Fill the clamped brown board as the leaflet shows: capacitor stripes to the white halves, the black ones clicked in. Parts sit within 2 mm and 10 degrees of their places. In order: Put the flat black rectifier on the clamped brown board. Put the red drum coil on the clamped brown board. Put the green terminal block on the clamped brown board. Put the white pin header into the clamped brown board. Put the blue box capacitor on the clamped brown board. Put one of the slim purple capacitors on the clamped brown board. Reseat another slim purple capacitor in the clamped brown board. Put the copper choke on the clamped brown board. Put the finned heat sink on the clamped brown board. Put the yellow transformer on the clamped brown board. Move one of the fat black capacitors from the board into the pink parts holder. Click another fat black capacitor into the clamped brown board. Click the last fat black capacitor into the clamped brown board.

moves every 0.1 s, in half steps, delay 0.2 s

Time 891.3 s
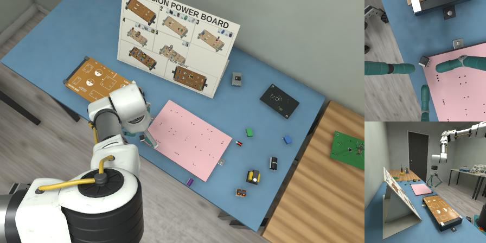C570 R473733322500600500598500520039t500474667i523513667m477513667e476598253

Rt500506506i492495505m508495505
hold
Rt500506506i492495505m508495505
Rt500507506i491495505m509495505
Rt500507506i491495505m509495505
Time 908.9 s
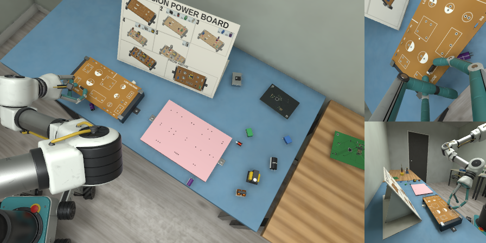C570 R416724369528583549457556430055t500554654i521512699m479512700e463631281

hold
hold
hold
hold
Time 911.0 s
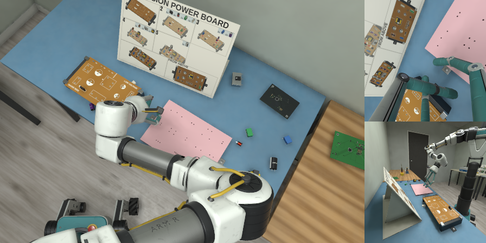C570 R490718344528583549456556430055t500554654i521512699m479512700e540629254

B486460500
R493496499 B489467500
B492474500
B494483500
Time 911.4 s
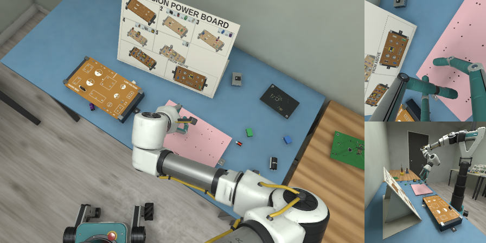C570 R510718337528583549456556430055t500554654i521512699m479512700e558630248

B497491500
hold
hold
hold
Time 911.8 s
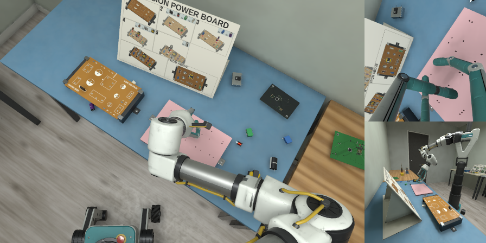C570 R517718335528583549456556430055t500554654i521512699m479512700e563630247

hold
hold
hold
hold
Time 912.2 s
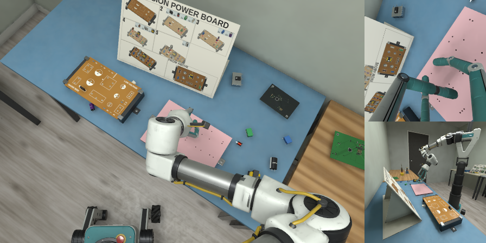C570 R516718335528583549457556430055t500554654i521512699m479512700e563630246

hold
hold
R531484492481528516500
R566474484462554532500
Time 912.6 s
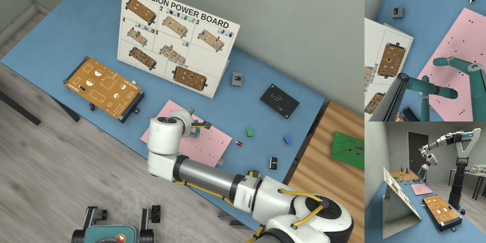C570 R516718335528583549456556430055t500554654i521512699m479512700e563629246

R592470478449574547500
R597480471449578555500
R598486469457580563500
R599490466464580568500
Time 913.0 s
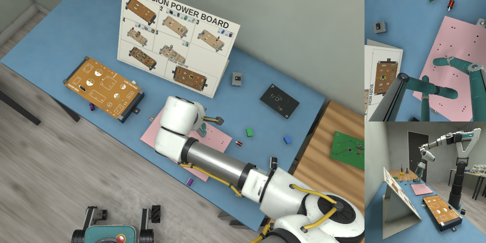C570 R528716331523595521427531439055t500554654i521512699m479512700e567620246

R600494463473580573500
R603496460483580575500
R604502457492580577500
R602512453502580574500
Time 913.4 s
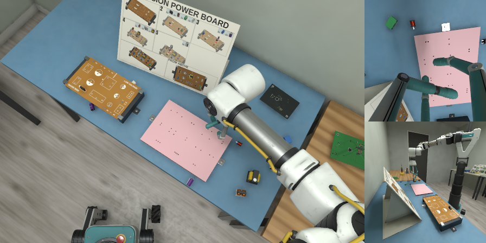C570 R544716323486599498403486480055t500554654i521512699m479512700e571611238

R596538454510578573500
R588568458516572566500
R569590469519556549500
R545596478515538531500
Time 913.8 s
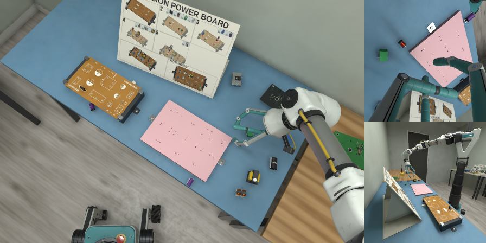C570 R559719317446583515420444523055t500554654i521512699m479512700e573610231

R520568486510522515500
hold
R497506495
hold
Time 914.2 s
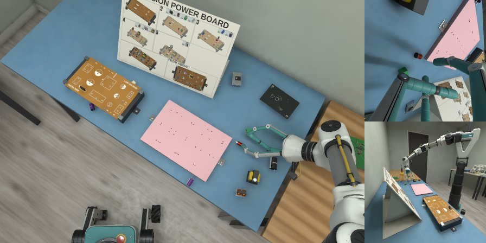C570 R567733315437570535439428534055t500554654i521512699m479512700e570621234

hold
Ri494497500m505497500
hold
hold
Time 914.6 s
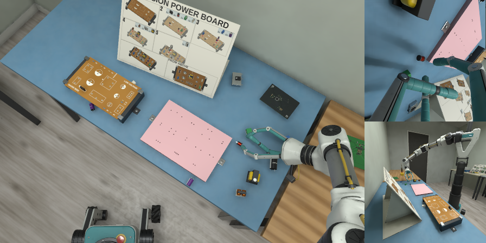C570 R567734315437570535439428534054t500554654i520512699m480512700e570621234

hold
hold
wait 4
R488524503
R479550508500502500500
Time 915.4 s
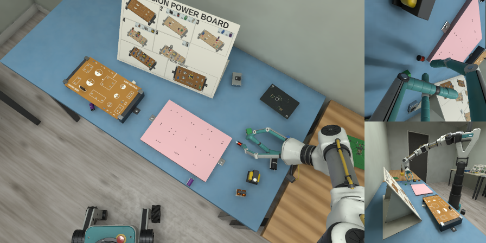C570 R567734315437570535439428534047t500554654i515509699m484509700e570621234

R475558508
R483546506
R489524501
hold
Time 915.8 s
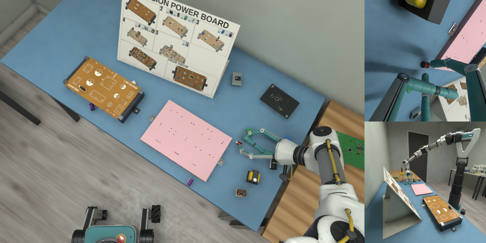C570 R564743316437569536440428534047t500554654i515509699m484509700e566629237

hold
hold
hold
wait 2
R496494497
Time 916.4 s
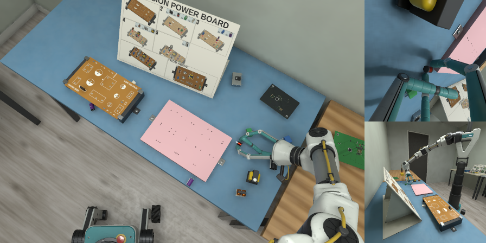C570 R563744316438570536440428535047t500554654i515509699m484509700e566630238

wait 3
Ri498498501m502499501
hold
Rm502498500
Ri496498500m504498500
Ri496498499m504498499
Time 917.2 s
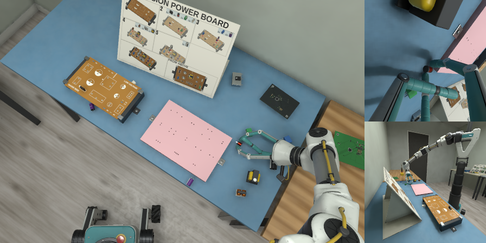C570 R563744316438570536440428535044t500554654i513508700m486508700e566629238

Ri496498499m504498499
Ri495497499m504498499
Ri495498499
hold
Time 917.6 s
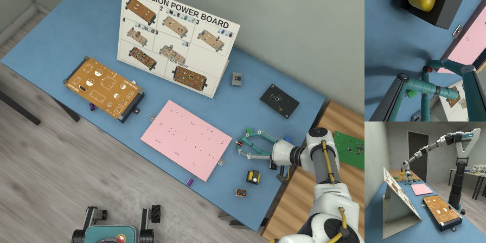C570 R563744316438570536440428535041t500554654i512506700m488507700e566629238

Ri493498498m505499499
hold
Rm506499499
hold
